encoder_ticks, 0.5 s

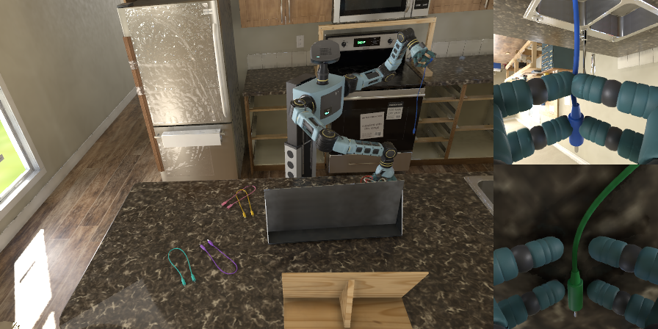R joints 76 24 -91 69 -101 80 38, 552 -129 -8, 0 -3 -100, -99 -15 0, 15, tips 19 -15 109, 19 16 109, -19 16 108, -19 -16 108. L joints 83 73 -24 105 88 -95 -75, 475 364 486, 79 -20 -58, 25 97 0, 0, tips 19 4 107, 19 -6 110, -19 -10 107, -19 10 107. Torso joints 765. Base. Camera 1238 -1581 1146, -65 53 -54, 67 74 -8
2913,2318,1012,2835,898,2959,2482,15,19,-15,109,19,16,109,-19,16,108,-19,-16,108,2993,2874,1777,3247,3047,962,1192,0,19,4,107,19,-6,110,-19,-10,107,-19,10,107,765,0,0,2048

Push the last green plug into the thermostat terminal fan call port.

2908,2314,1009,2826,896,2955,2478,0,19,-7,110,19,8,109,-19,14,110,-19,-14,110,2996,2869,1774,3244,3043,960,1192,0,19,-7,97,19,13,89,-19,8,91,-19,-8,91,765,0,0,2048
